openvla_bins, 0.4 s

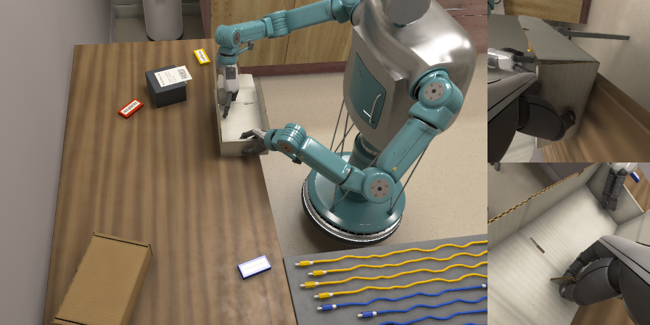R -51 -240 1627, -15 39 91, 13 92 -37, 35, tips 13 46 122, 18 57 121, -13 134 112. L -2 -27 1458, -68 57 46, 15 73 -67, 4, tips 18 -58 116, 28 -77 127, 4 -78 126. Base. Camera 1940, 6 -62 -79

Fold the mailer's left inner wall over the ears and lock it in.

129 125 124 128 128 128 100 123 112 135 127 141 133 126 134 124 138 109 105 132 139 120 22 126 147 142 130 114 130 128 122 129 128 128 128
